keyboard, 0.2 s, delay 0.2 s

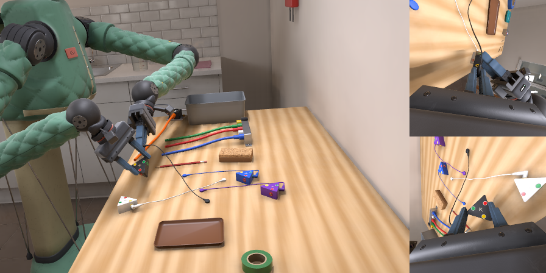R -218 426 1062, 60 78 16, -56 56 -61, 48. L -224 397 1130, -2 57 -82, -20 -81 -56, 8. Camera 524, -3 32 95, 100 8 0

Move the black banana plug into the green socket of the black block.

R> a2 r1 w7 k2 q5 l3 x10 L> d9 w6 e6 j4 x8
